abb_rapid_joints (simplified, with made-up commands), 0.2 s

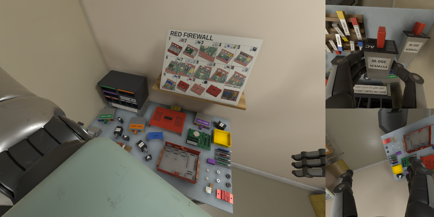R joints 152 53 -126 131 -81 37 70, 383 -270 1329, 0 0 -100, 0 100 0, 126, tips 0 -75 145, 23 74 147, 0 74 147, -23 74 147. L joints -1 112 -90 110 17 -1 14, 150 624 966, 27 5 -96, -23 97 -2, 49, tips 0 31 144, 23 -35 147, 0 -35 147, -23 -36 147. Torso joints 930. Base. Camera 117 46 1653, 54 36 -76, 56 -83 0
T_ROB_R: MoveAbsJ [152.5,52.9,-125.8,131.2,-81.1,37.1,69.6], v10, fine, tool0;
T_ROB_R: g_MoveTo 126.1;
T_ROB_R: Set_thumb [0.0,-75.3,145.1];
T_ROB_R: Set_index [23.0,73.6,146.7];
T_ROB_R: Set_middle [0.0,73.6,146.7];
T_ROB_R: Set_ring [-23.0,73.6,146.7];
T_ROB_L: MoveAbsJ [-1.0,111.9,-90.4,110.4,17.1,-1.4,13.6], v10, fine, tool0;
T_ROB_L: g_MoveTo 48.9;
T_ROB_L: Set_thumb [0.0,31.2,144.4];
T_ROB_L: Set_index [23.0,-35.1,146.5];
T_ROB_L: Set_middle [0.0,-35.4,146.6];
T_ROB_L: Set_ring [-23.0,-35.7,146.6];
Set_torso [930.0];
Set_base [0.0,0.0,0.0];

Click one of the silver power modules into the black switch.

T_ROB_R: MoveAbsJ [152.4,52.7,-125.7,131.1,-81.0,37.1,69.7], v10, fine, tool0;
T_ROB_L: MoveAbsJ [-0.3,116.1,-85.3,110.0,11.7,2.6,17.1], v300, fine, tool0;
T_ROB_L: g_MoveTo 34.1;
T_ROB_L: Set_thumb [0.0,-0.3,132.1];
T_ROB_L: Set_index [23.0,-16.4,143.0];
T_ROB_L: Set_middle [0.0,-17.8,143.3];
T_ROB_L: Set_ring [-23.0,-18.1,143.2];
Set_base [-0.1,0.1,0.0];
